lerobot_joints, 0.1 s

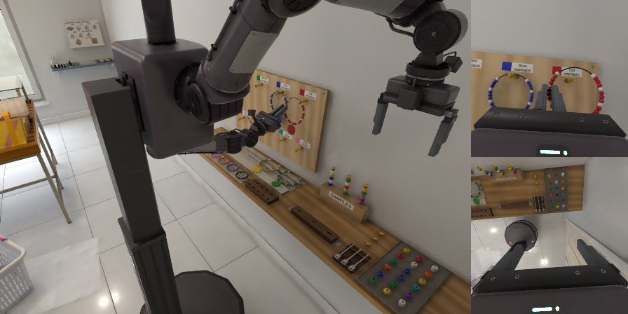R joints 4 139 -11 100 -74 47 100, 369 -506 522, 0 0 -100, 0 -100 0, 110. L joints -6 -2 -26 95 24 26 -4, 580 76 369, 91 0 42, 0 -100 0, 9. Torso joints 881. Base. Camera -214 -731 793, 48 71 -51, 82 -57 -2
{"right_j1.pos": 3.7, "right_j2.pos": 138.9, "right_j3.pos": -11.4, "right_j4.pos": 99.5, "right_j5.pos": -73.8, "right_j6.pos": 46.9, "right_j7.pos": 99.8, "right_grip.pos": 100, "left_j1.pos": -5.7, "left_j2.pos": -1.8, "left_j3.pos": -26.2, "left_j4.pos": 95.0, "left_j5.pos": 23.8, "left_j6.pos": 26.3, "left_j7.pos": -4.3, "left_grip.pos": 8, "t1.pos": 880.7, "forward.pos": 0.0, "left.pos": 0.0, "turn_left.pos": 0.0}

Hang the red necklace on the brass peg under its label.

{"right_j1.pos": 3.6, "right_j2.pos": 138.9, "right_j3.pos": -11.3, "right_j4.pos": 99.5, "right_j5.pos": -73.8, "right_j6.pos": 46.9, "right_j7.pos": 99.8, "right_grip.pos": 100, "left_j1.pos": -4.7, "left_j2.pos": -2.1, "left_j3.pos": -25.9, "left_j4.pos": 94.1, "left_j5.pos": 23.7, "left_j6.pos": 26.1, "left_j7.pos": -4.1, "left_grip.pos": 0, "t1.pos": 880.7, "forward.pos": 0.1, "left.pos": 0.0, "turn_left.pos": 0.0}
